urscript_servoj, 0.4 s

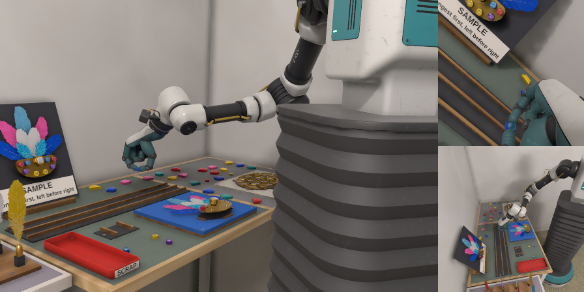R joints -17 46 105 10 -65 65, 367 -503 98, 0 0 -100, 70 -71 1, 3, tips 18 33 107, 18 58 108, 6 44 67, -10 41 60, -22 40 54. Torso joints 452. Base. Camera 499 686 391, -29 -94 -18, -96 28 4
servoj([-0.2956, 0.8033, 1.8286, 0.1731, -1.1303, 1.1428])
rq_move(247)
set_thumb([0.018, 0.033, 0.107])
set_index([0.018, 0.058, 0.108])
set_middle([0.006, 0.044, 0.067])
set_ring([-0.010, 0.041, 0.060])
set_little([-0.022, 0.040, 0.054])
set_torso([0.452])
set_base([0.000, 0.000, 0.0000])

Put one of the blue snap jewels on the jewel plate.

servoj([-0.5487, 0.7162, 2.0607, -0.0235, -1.1556, 1.2662])
rq_move(254)
set_thumb([0.018, 0.036, 0.106])
set_index([0.019, 0.056, 0.106])
set_little([-0.021, 0.040, 0.054])
